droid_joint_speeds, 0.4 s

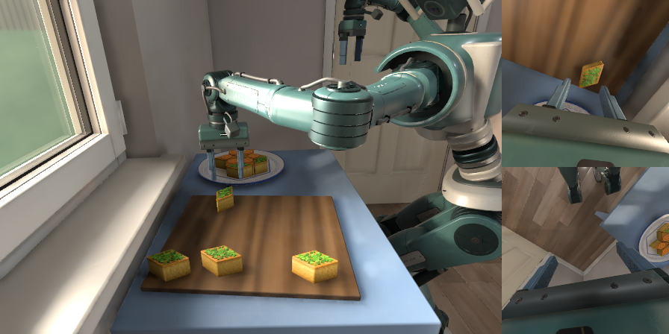R joints 134 34 -96 108 -49 97 -105, 337 -105 1068, 0 0 -100, 0 100 0, 110. L joints 79 89 -75 102 90 -94 -32, 370 492 855, 0 0 -100, 71 70 0, 54. Torso joints 268. Base. Camera -118 964 1163, 60 -69 -40, -77 -64 -5

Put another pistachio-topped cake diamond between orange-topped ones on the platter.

[0.00, 0.00, 0.00, 0.00, 0.00, 0.00, 0.00, 0.00, -0.01, 0.02, 0.00, -0.07, 0.00, 0.01, -0.09, 0.51, 0.000, 0.000, 0.000, 0.000]
